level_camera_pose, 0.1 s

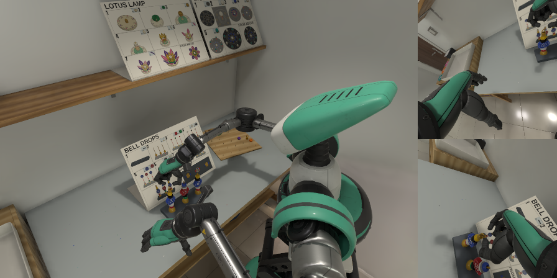R -158 718 720, -1 100 0, -100 -1 1, 13, tips 18 27 106, 17 67 107, 6 44 74, -10 40 66, -22 39 59. L -112 652 411, 1 100 -1, 95 -1 -31, 96, tips 15 12 123, 21 -106 124, 4 -106 125, -13 -107 122, -28 -104 102. Base. Camera 883, 0 56 83, 100 0 0
R460680430499600500400499501013t500500500i500500500m500500500r500500500l500500500 L472663353501600499595499469096t500500500i500500500m500500500r500500500l500500500 B500500500

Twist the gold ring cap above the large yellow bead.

R460681430499600500400499501014r500500499
